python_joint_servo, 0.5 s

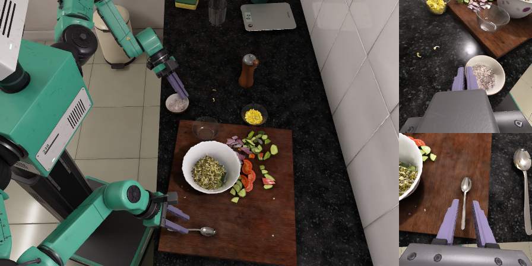R joints 94 52 -121 132 35 -59 -95, 478 -83 83, 55 15 -82, 26 -97 0, 26. L joints 52 123 -117 129 37 21 30, 304 371 33, 69 -36 -63, -30 -93 19, 4. Torso joints 842. Camera 612 -341 1021, -17 50 -85, 94 33 0
right.servo_j([1.639, 0.911, -2.105, 2.302, 0.604, -1.034, -1.662])
right.gripper.move(0.026)
left.servo_j([0.901, 2.144, -2.046, 2.245, 0.650, 0.363, 0.527])
left.gripper.move(0.004)
torso.move(0.842)

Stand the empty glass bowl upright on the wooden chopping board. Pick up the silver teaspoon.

right.servo_j([1.585, 0.775, -2.143, 2.226, 0.526, -1.152, -1.607])
right.gripper.move(0.014)
left.servo_j([0.902, 2.144, -2.047, 2.245, 0.651, 0.363, 0.526])
left.gripper.move(0.000)
